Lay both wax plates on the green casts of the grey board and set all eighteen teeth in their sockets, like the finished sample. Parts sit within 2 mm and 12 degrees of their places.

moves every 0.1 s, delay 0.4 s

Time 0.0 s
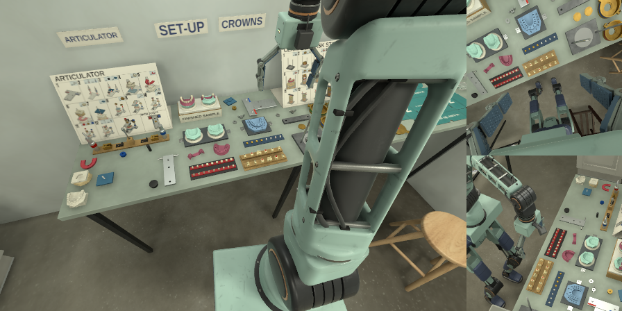C552 R537580377501600499600499510138e524501291

hold
B501502503
B505509509
B509517517
B513524525
B515529530
B516530531
B515528529
B512523524
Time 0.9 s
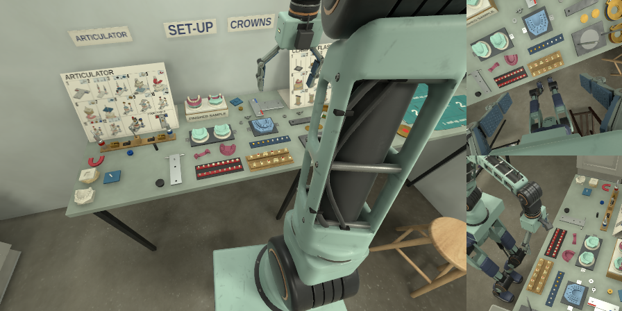C552 R537580377500600500600500510138e524501291

B509517518
B505509509
hold
hold
hold
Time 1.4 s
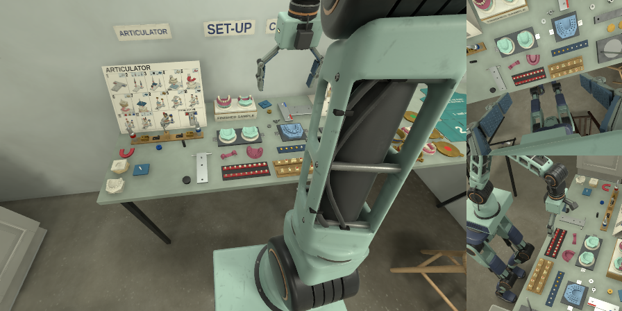C552 R537580377501600499600499510138e525501290

hold
hold
hold
R495502505500501500460
R489506510500502500460
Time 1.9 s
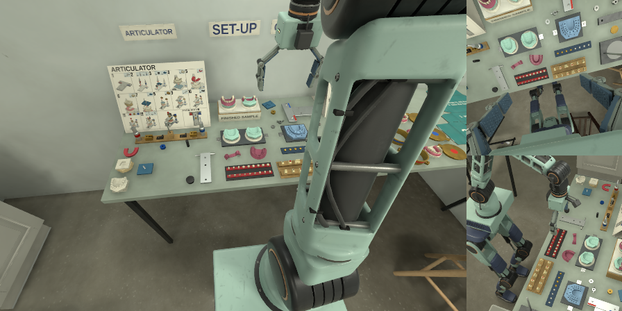C552 R537580377501600499600499510138e524501291

R485520514500503500460
R485534514500504500460
R488547512500505500460
R491554509501506500470
R494557506501507500500
R495558505501507501500
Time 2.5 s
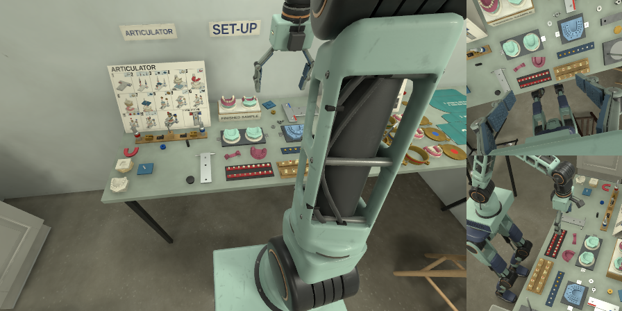C552 R533584381501600499600499507119e523503295

R497557504501507501500
R498558502501507500500
R499558502501507500500
R499557502501506500500
R500550501501504500500
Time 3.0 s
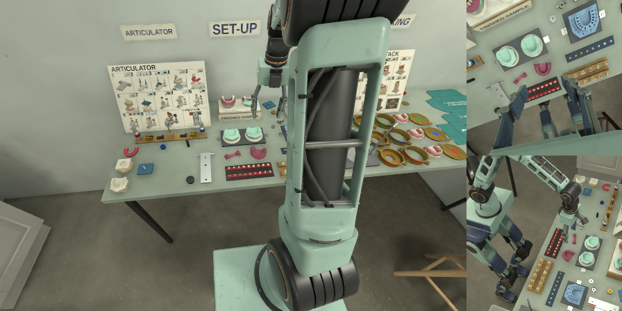C552 R528613385500600499600500495075e519508306

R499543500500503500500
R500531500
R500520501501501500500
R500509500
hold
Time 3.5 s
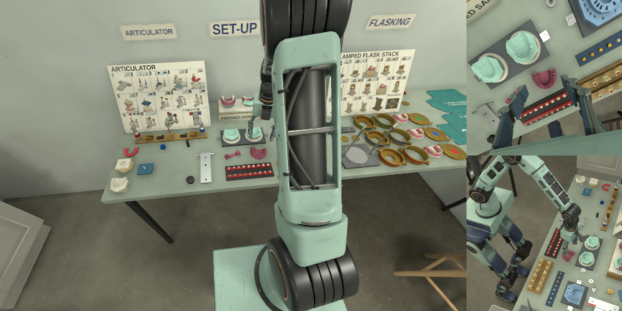C552 R528644386500600500599500484075e517518319

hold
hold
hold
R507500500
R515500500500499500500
